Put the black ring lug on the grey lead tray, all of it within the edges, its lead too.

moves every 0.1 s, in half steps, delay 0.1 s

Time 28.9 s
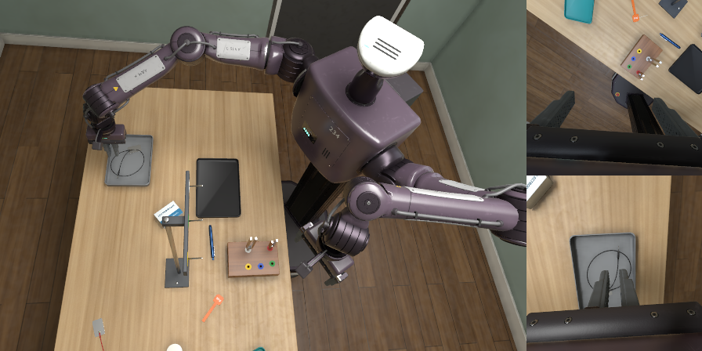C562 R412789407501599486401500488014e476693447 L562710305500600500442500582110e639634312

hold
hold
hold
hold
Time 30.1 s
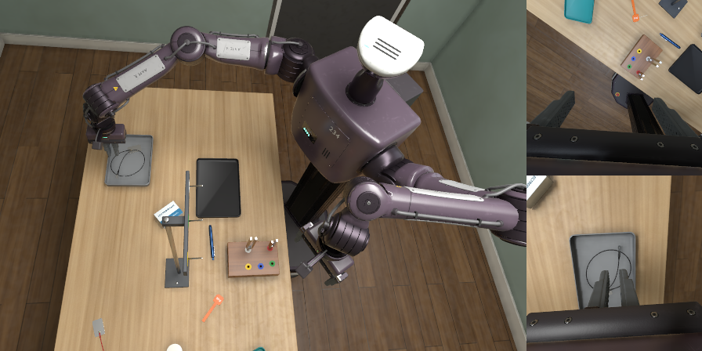C562 R412789408501599486401500488014e476693447 L562710305500600500442500582110e640634312

hold
hold
hold
hold
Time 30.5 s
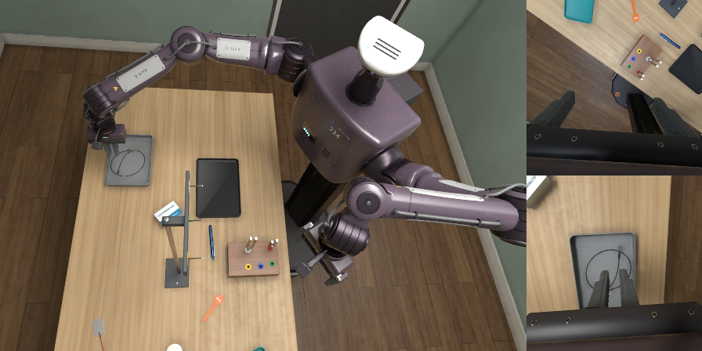C562 R412789408501599486401500488014e476693447 L562710305500600500442500582110e640634312

hold
hold
hold
hold
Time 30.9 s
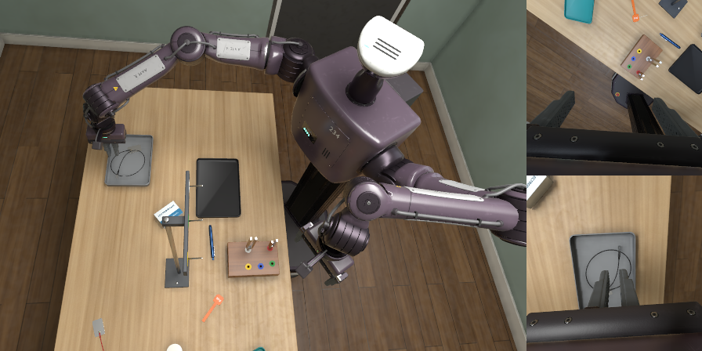C562 R412789408501599486401500488014e476693447 L562710305500600500442500582110e639634312

hold
hold
hold
hold
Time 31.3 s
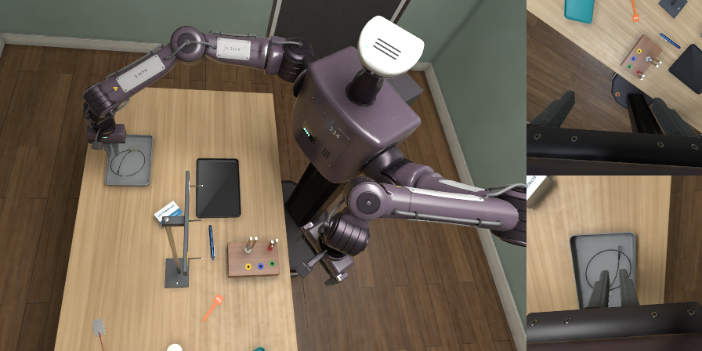C562 R412789408501599486401500488014e476693447 L562710305500600500442500582110e639634312

hold
hold
hold
hold
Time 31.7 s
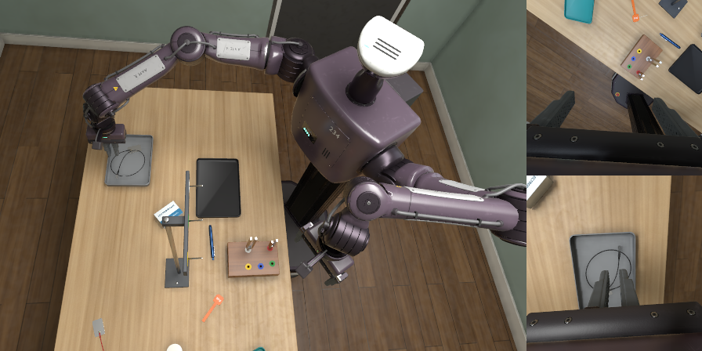C562 R412789408501599486401500488014e476693447 L562710305500600500442500582110e640634312

hold
hold
hold
hold
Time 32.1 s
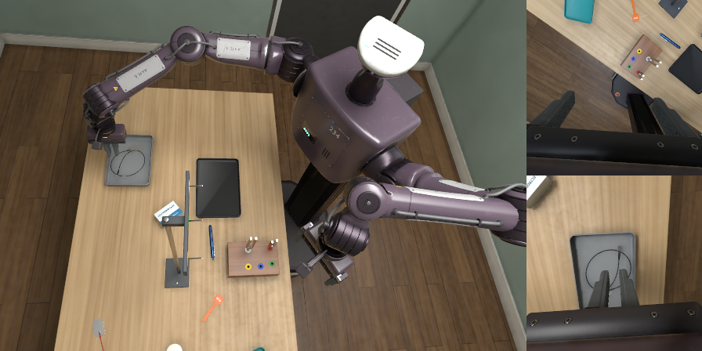C562 R412789408501599486401500488014e476693447 L562710305500600500442500582110e640634312

done
